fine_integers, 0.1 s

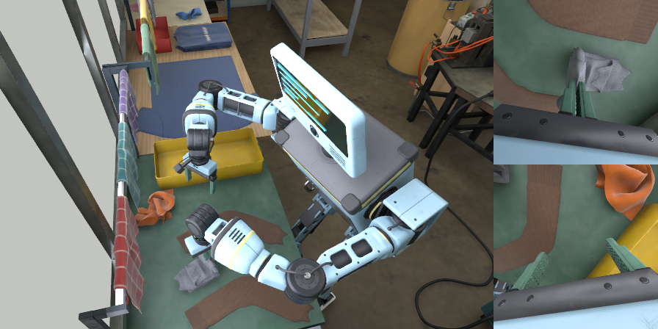R 431 -288 145, 9 4 -100, 40 -91 0, 98. L 536 -56 96, 0 0 -100, 100 -4 0, 4. Base. Camera 714 411 1086, -38 -55 -75, -83 55 2
43117,-28830,14501,-30542,-6458,-1453,9768,53621,-5609,9597,22656,21682,13,411,0,0,0

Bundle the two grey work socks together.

43115,-28839,14497,-30543,-6455,-1453,9768,54045,-5531,9497,22623,21840,-16,156,-14,21,-1
